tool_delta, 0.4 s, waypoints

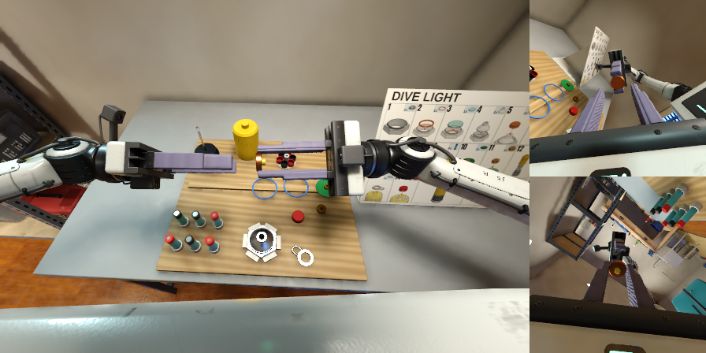R -1 282 229, -100 1 -3, 3 50 -87, 32. L -65 283 224, 100 4 1, 4 -86 -51, 52. Base. Head -2 55. Camera 1323, 0 82 57, 100 0 0

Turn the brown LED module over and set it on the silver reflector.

R500500500500499500490 L504501547498504498500 B500500500 E501500
